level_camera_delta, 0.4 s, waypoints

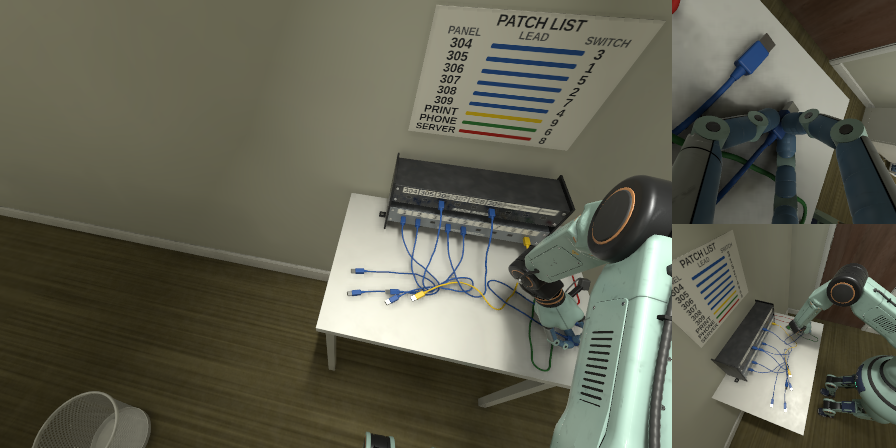R 586 741 224, 59 70 -39, -20 -35 -92, 7, tips 0 -13 145, 6 3 142, -11 9 146. Base. Camera 758, 0 78 62, 100 0 0

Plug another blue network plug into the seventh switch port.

R491477510500483500493t500511495i493496496m515485489 B500500500
